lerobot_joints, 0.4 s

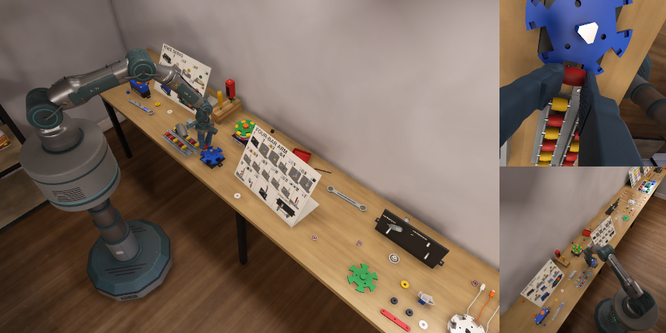R joints 76 73 76 -5 41 -108, 165 -581 892, -10 13 -99, -59 79 17, 23. Torso joints 427. Base. Camera -1134 -637 2235, 64 -10 -77, -16 -99 -1
{"j1.pos": 75.5, "j2.pos": 72.6, "j3.pos": 75.5, "j4.pos": -5.4, "j5.pos": 40.7, "j6.pos": -107.7, "grip.pos": 26, "t1.pos": 426.5, "forward.pos": 0.0, "left.pos": 0.0, "turn_left.pos": 0.0}

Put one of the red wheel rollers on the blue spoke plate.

{"j1.pos": 75.5, "j2.pos": 73.3, "j3.pos": 74.9, "j4.pos": -5.3, "j5.pos": 40.8, "j6.pos": -107.2, "grip.pos": 0, "t1.pos": 426.5, "forward.pos": 0.1, "left.pos": 0.1, "turn_left.pos": 0.0}
